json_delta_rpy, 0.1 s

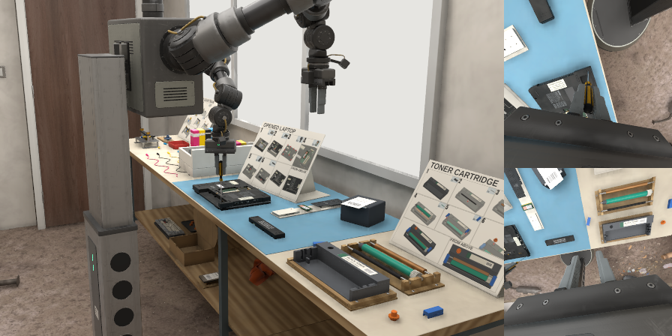R 449 -291 1242, 0 0 -100, -1 -100 0, 30. L 353 179 957, 0 0 -100, -82 57 0, 14. Base. Camera -498 -1609 1457, 47 85 -24, 88 -48 0

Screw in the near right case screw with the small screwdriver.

{"left": {"position": {"x": 0.1, "y": 1.0, "z": 0.0}, "rotation": {"roll": -0.3, "pitch": 0.2, "yaw": -2.3}, "grip": 0.00}}
